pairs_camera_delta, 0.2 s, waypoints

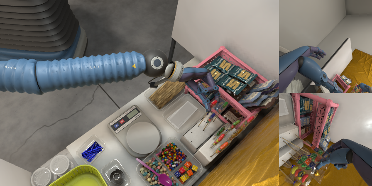R 236 34 694, 57 82 0, 77 -53 36, 16, tips 17 19 145, 14 63 142, 7 37 74, -8 29 61. L -104 -545 1047, 50 65 -58, -81 59 -3, 116, tips 15 27 139, 23 -111 142, 6 -111 142, -11 -111 137. Camera 866, 1 -51 -86

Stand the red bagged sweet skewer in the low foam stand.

R: position x=+0 y=+2 z=+2 grip=-15 thumb thumb_x=+0 thumb_y=+27 thumb_z=-1 index index_x=+4 index_y=-26 index_z=-11 middle middle_x=+0 middle_y=-1 middle_z=-1 ring ring_x=+0 ring_y=+0 ring_z=+0 | L: position x=+0 y=+0 z=+0 rotation rx=-0.1 ry=+0.0 rz=+0.0
